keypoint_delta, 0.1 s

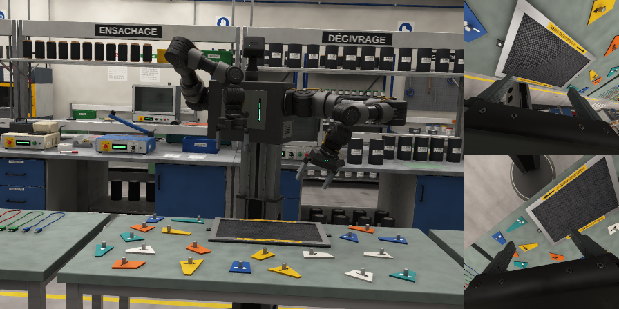R 8 252 2036, 0 100 0, 91 0 -42, 110. L 316 352 1882, -38 90 23, -91 -31 -28, 110. Base. Camera 581, 0 14 99, 100 -4 0

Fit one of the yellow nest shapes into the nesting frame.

R500500500 L479492500504495548509510463 B500500500
